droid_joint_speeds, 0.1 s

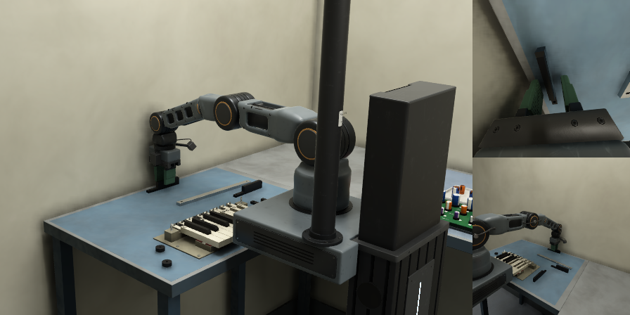R joints 5 81 31 0 67 -93, 697 -55 33, 0 0 -100, -100 3 0, 34. Torso joints 589. Base. Camera -786 1279 735, 63 -71 -30, -75 -67 2

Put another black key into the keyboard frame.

[0.00, 0.10, -0.08, 0.00, -0.02, 0.00, 0.64, 0.000, 0.000, 0.000, 0.00]
